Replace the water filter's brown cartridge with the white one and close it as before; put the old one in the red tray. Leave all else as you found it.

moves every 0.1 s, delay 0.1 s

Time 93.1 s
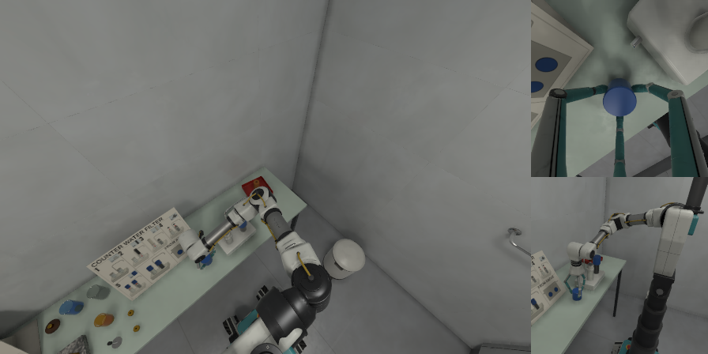C553 R417786324500600500584500445052t500468698i528516699m472517699e498684356

Rt500521495i470482490m530481490
Rt500520495i472483490m528482490
Rt500519496i473484491m527482491
Rt500518496i474484491m526483491
hold
Rt500518496i475485492m526484492
R500500499
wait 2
R500488499501498500500
R500476499501496500500
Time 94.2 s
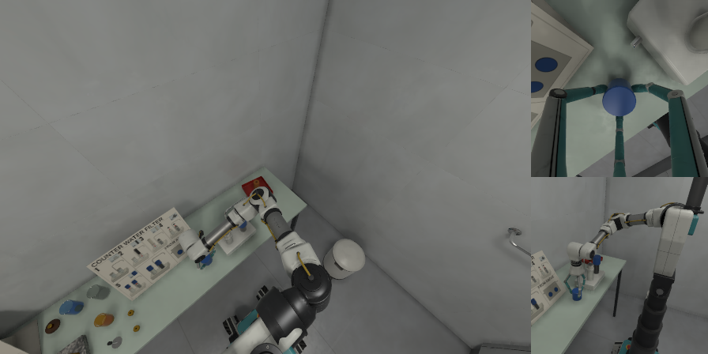C553 R417787324500600500584500445052t500467698i527516699m471517699e498684356

R501459499500492500500
R503448500500489500500
R505441503500486500500e509462511
R509440505500485500500e512459511
R515442508500484499500e518461511
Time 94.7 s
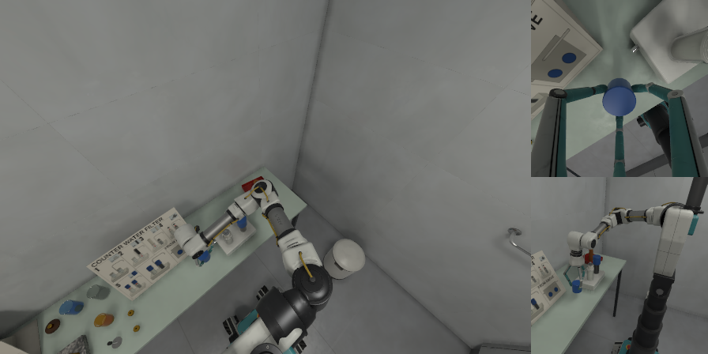C553 R418769324499600500590501457052t500467698i527516699m471517699e500674359

R521444512500483499500
R527447516500482499500
R532452519500482499500
R537458522500483499500
R540462525500484500500
